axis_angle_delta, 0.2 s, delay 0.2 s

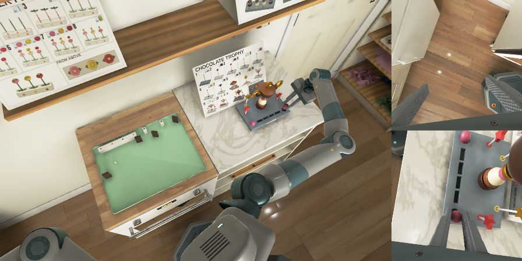R 88 -863 940, 25 11 -96, 83 -53 15, 24. L 560 554 1072, 0 0 -100, 0 -100 0, 128. Base. Camera 119 8 2063, 25 -38 -89, -85 -52 -2

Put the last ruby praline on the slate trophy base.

right position: 0.0 0.1 -1.1; rotation: -0.14 -0.78 0.61 0.8; gripper: 1.7
left position: 0.0 0.0 0.0; rotation: -0.72 -0.69 -0.02 0.1
base: 0.0 0.0 0.0
